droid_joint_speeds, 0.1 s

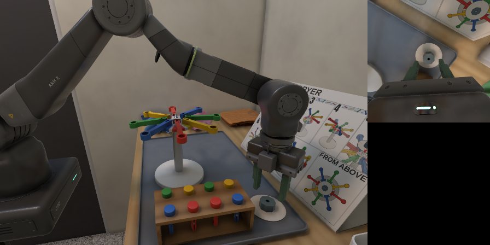R joints 10 63 49 0 67 -44, 714 -185 63, 0 0 -100, 56 -83 0, 52. Torso joints 473. Base. Camera 461 -539 396, 13 92 -36, 99 -16 -4

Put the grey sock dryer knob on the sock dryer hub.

[0.00, 0.03, 0.02, 0.00, -0.05, 0.00, 0.53, -0.001, 0.000, 0.000, 0.00]
